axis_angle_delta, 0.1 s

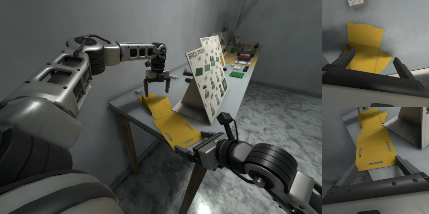R 375 126 18, 30 76 -57, 93 -36 0, 110. L 537 412 44, -3 2 -100, 90 -44 -3, 110. Base. Head 38 36. Camera 109 54 345, 64 50 -58, 61 -79 0

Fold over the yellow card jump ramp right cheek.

right position: 0.0 -0.1 -0.7; rotation: -0.93 0.36 -0.02 1.0
left position: 0.1 0.0 -0.2
base: 0.0 0.0 0.0
